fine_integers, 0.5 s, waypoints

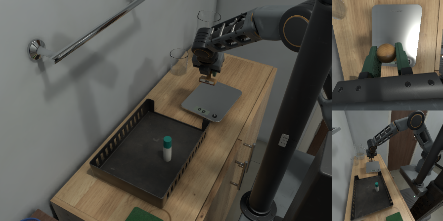R 347 473 172, 53 5 -85, 9 -100 0, 29. Camera -530 173 821, 64 35 -68, 48 -88 0
34749,47295,17215,-29927,-1351,-8535,2897

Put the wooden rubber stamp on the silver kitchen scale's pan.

38667,45985,12231,-28315,-1247,-12701,16
